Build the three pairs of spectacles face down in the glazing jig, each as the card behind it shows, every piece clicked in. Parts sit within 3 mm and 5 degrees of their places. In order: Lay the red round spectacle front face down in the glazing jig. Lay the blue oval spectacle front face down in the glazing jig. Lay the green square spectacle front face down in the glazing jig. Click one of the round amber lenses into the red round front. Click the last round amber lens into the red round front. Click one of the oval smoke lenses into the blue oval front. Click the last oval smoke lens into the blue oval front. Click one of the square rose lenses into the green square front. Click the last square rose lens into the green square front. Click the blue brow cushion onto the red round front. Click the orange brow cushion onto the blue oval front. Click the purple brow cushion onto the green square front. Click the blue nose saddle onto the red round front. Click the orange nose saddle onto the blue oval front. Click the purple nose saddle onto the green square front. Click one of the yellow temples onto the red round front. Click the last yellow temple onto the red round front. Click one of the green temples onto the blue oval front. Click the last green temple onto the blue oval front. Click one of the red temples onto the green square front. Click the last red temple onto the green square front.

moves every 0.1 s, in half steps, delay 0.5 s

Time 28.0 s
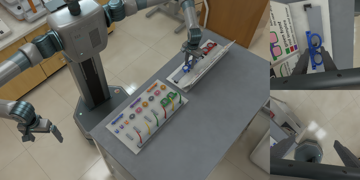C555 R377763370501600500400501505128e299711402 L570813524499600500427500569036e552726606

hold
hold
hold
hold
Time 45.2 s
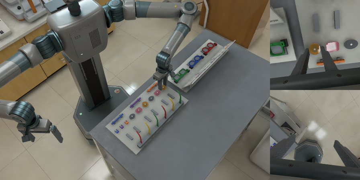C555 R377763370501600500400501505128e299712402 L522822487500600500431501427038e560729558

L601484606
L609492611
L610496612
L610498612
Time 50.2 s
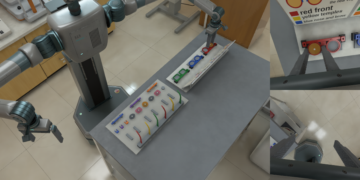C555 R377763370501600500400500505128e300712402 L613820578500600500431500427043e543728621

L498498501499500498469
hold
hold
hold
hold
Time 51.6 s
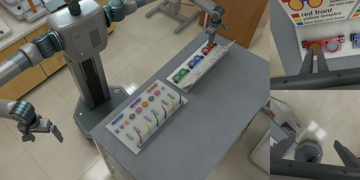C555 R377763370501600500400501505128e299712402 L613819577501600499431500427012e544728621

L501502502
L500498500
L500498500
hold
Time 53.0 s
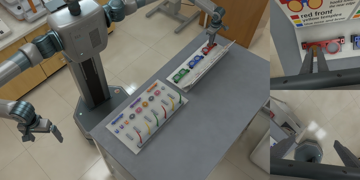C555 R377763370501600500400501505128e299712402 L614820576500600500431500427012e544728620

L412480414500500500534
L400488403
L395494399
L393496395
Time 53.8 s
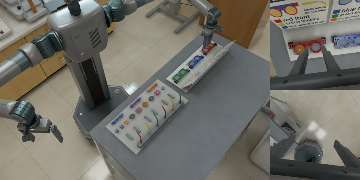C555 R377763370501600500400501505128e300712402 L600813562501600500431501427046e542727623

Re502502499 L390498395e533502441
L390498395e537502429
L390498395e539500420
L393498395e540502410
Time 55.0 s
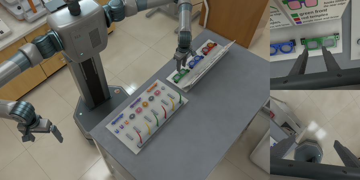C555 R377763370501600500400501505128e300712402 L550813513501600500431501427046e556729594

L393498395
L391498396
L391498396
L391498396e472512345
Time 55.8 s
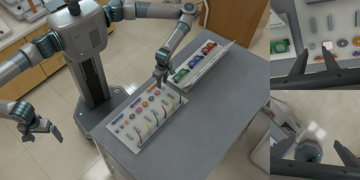C555 R377763370501600500400501505128e299712402 L517813479501600500431501427046e559732548

L447520451
L471518473
L486510490
L496504498498500501500
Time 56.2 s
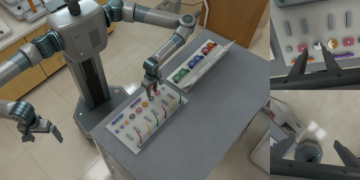C555 R377763370501600500400501505128e299712402 L502813465501600501431501427046e555733530

hold
hold
hold
hold
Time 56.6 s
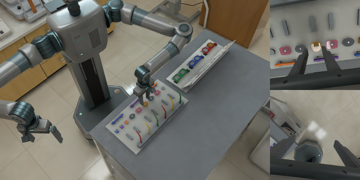C555 R377763370501600500400501505128e299712402 L492816455501600501431501427046e550736517

hold
L500498504
L503498505
hold
hold
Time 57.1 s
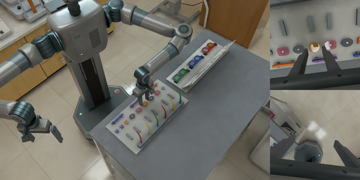C555 R377763370501600500400501505128e299712402 L492817455500600500431500427046e549736516

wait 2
L499508503
L499518503
L499526503
L501526502
L500522504
L500516504
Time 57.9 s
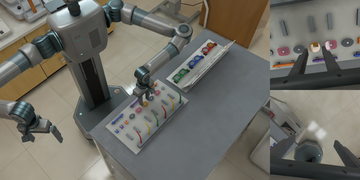C555 R377763370501600500400501505128e299712402 L492817455500600500431500427046e549736517

L499510503
hold
hold
L499500503498500501489
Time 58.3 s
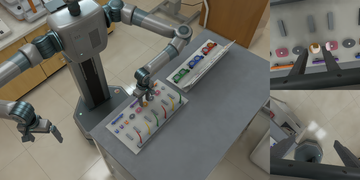C555 R377763370501600500400501505128e299712402 L492820455500600500431500427046e549739516

hold
hold
hold
hold
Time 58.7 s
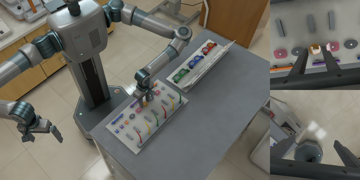C555 R377763370501600500400501505128e299712402 L492822455500600500431500427046e549740516

L501498502500500500495
hold
hold
L499484503
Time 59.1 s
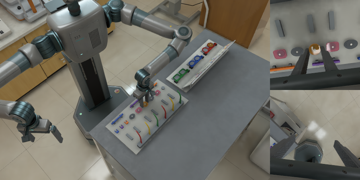C555 R377763370501600500400501505128e299712402 L492822455500600499431500427038e549740517

L503468505
L517454520
L535448537
L560456564e536464579
L581468586
L597482599
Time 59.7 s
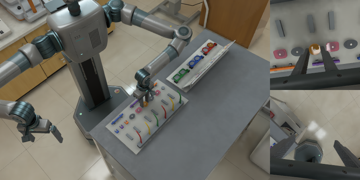C555 R377763370501600500400501505128e299712402 L492821455500600500431500427038e549739517

L602492608
L603496610
L603498610e520486646
L605498608502500499500
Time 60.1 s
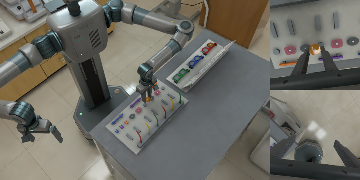C555 R377763370501600500400501505128e299712402 L498814461500600499431499427038e552736523

L605498608
L605500608
L605500608
L605500608
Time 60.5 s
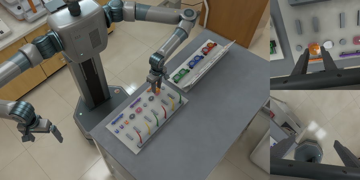C555 R377763370501600500400501505128e299712402 L516813479500600499431499427038e560732551

L605498608
L603498610
L605498608
L603498610
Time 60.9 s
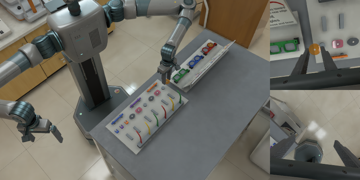C555 R377763370501600500400501505128e299712402 L532813495499600499431499427038e560731575

L605498608
L603498610
L603498610
L605498608
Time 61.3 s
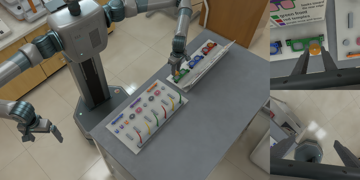C555 R377763370501600500400501505128e299712402 L548813512499600499431499427038e555730596

L605498608
L603498610
L603498610501500497500
L602498608
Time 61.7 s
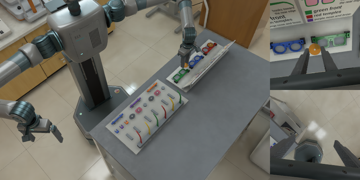C555 R377763370501600500400501505128e299712402 L565813528499600499431499427038e549729611

L602500608
L596508602
L587518592
L566528569
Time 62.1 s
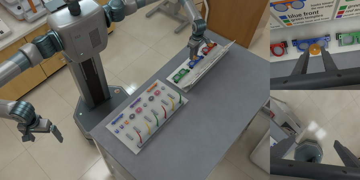C555 R377763370501600500400501505128e300712402 L579813543499600499431499427038e545728618

L544532546
L523526525
hold
hold
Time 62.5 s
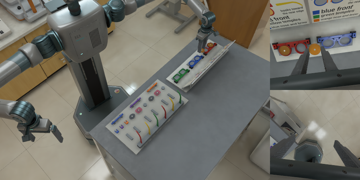C555 R377763370501600500400501505128e300712402 L597814561499600499431499427038e542727624

hold
hold
hold
hold
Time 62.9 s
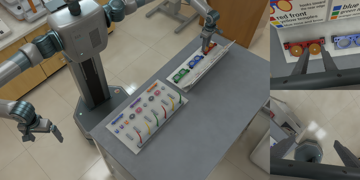C555 R377763370501600500400501505128e300712402 L602819566500600499431499427038e542728623

L496496500
L494496499
hold
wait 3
L497502499
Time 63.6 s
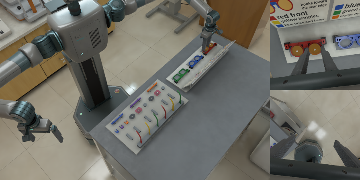C555 R377763370501600500400501505128e300712402 L602819567500600500431500427038e542728623

L497504499
L498508501
L498508501
L498508501
L498506501
L498504501
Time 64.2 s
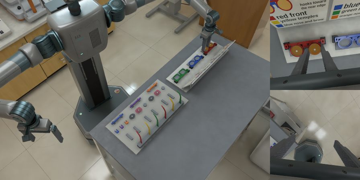C555 R377763370501600500400501505128e300712402 L602819566500600499431500427038e542728623

L498504501500500500510
L498504501500500500505
hold
hold
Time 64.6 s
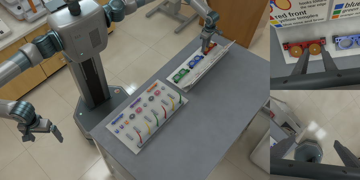C555 R377763370501600500400501505128e300712402 L602821566500600500431500427038e542728623

L500502500
L498492501
L498482501
L498480501
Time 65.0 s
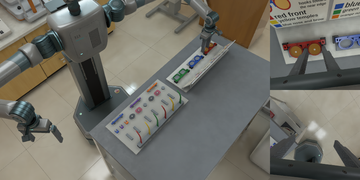C555 R377763370501600500400501505128e300712402 L602821566500600500431500427043e543728622

L498482501
hold
hold
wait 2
L498498501500500500469
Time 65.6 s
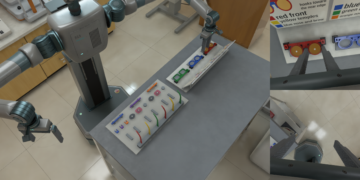C555 R377763370501600500400500505128e300712402 L602819566500600500431500427043e542728623

hold
hold
hold
L499500498
L503502493
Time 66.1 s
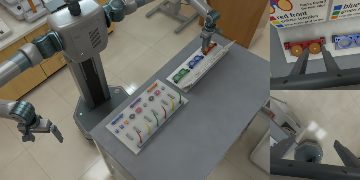C555 R377763370501600500400501505128e300712402 L602819566500600500431500427043e542728623

L505508492
L504518495
L501528497
L500536500
L498542501
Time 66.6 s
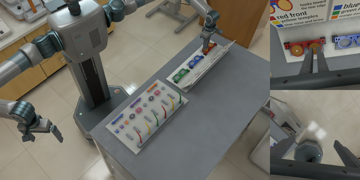C555 R377763370501600500400501505128e300712402 L602819566500600500431500427012e542728623

hold
L498530501
L498508501
L498498501
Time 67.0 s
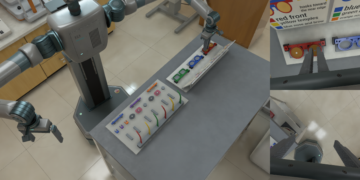C555 R377763370501600500400501505128e300712401 L603820565500600500431500427012e543728621

L498498501498500501500
hold
hold
hold
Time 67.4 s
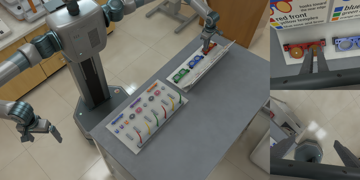C555 R376763370501600500400501505128e300712401 L603820565501600500431500427012e544728621

hold
hold
L498482501
L496468498
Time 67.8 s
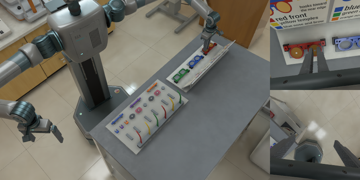C555 R377763370500600500400500505128e300712401 L603820565500600500431500427012e543728621

L478458481
L455460460
L428470432
L408480412500500500537
L395490399
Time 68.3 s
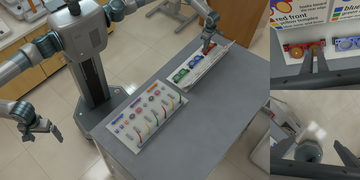C555 R377763370501600500400501505128e300712402 L603820565500600499431499427012e543728622

L390494395
L386496392
L386498392
L384498394
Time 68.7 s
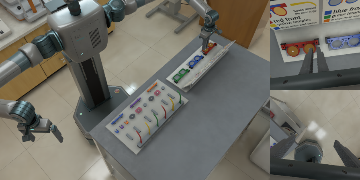C555 R377763370501600500400501505128e300712402 L596814559500600499431500427013e543727623

L386498392e537512431
L386498392e539512423
L386498392e540514410
L387498394e540514403
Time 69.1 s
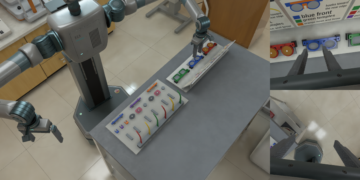C555 R377763370501600500400501505128e300712401 L582813544501600500431500427049e544728619

L387498394
L387498394
L386500392
L386500392
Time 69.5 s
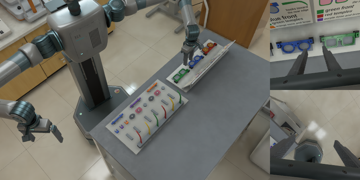C555 R377763370501600500400501505128e300712402 L562813525500600500431500427049e551730607

L386498392e522520353
L386498392e514518344
L387498394e507516344
L387498394e496518338
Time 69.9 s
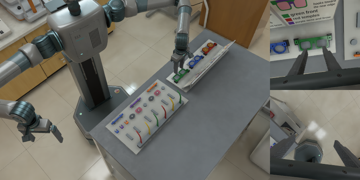C555 R377763370501600500400501505128e300712402 L547813510500600500431500427049e556732594

L388500396
L392504398
L400508407
L419516426
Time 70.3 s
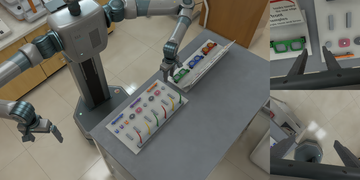C555 R377763370501600500400500505128e299712402 L530813493500600500431500427049e560736573

L443520448
L468518473
L485510488
hold
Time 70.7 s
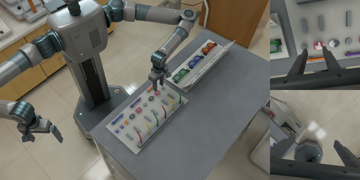C555 R377763370501600500400501505128e299712402 L513813477501600500431500427049e559739548

hold
hold
hold
hold
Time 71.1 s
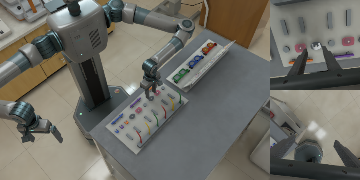C555 R377763370501600500400501505128e299712402 L502816466500600500431500427049e555743532

L502500503
L503500505
hold
hold
hold
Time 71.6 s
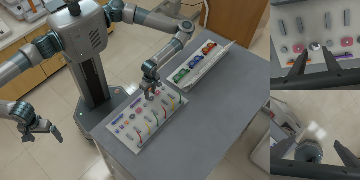C555 R377763370501600500400501505128e299712402 L501816466500600500431500427049e555743532

hold
L499508503
L501518502501500502500
L499526503
L501528502
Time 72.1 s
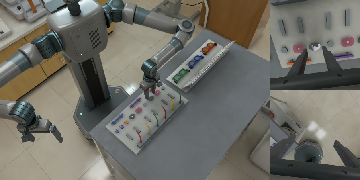C555 R377763370501600500400501505128e299712402 L502817466500600500431500427049e555743532

L499522503
L499516503
hold
L499504503
hold
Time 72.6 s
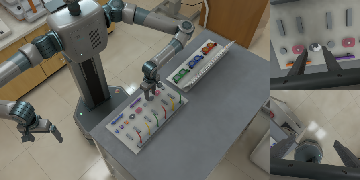C555 R377763370501600500400501505128e299712402 L502820466500600500431500427049e554745533

L501500502500500500489
hold
hold
hold
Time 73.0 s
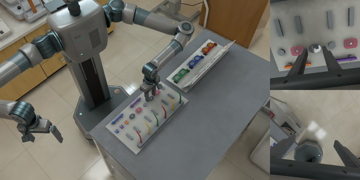C555 R377763370501600500400501505128e299712402 L501822466499600500431500427049e554746533

hold
L499498503500500500495
hold
hold
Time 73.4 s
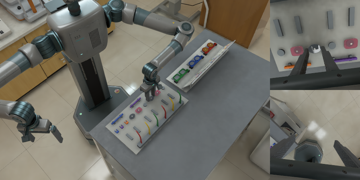C555 R377763370501600500400501505128e299712402 L502822466499600500431500427041e554746533

L499484503e501484494
L503470505
L519454519
L539448539
L566456567
L588470589
L603484605
L609492611
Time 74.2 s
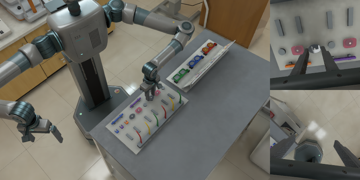C555 R377763370501600500400501505128e299712402 L502819466500600500431500427041e555743533

L612496611e507476652
L612498611e499474650
L612498611
L612498611
